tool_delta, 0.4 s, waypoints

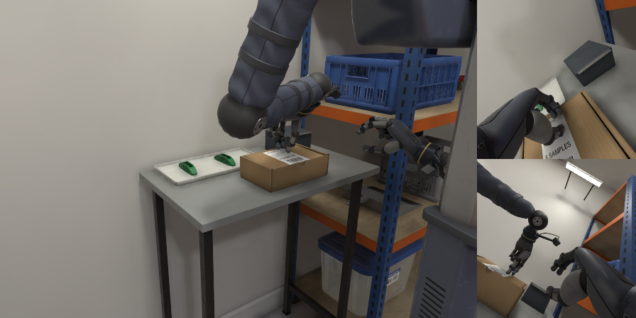R 345 273 956, -70 34 63, -25 -94 23, 30, tips 15 25 124, 24 69 126, 6 69 125, -10 40 66, -21 39 60. L 137 315 1028, -5 100 5, 59 7 -80, 18, tips 13 -31 124, 23 -63 125, 6 -63 125, -10 -40 66, -21 -39 60. Base. Camera 395, 0 33 95, 100 0 0

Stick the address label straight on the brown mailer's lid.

R502500501500500500501t500500500i500499500m500500500r500500500l500500500 L499506494500501501501t502500500i500500500m500500500r500500500l500501499 B500500500
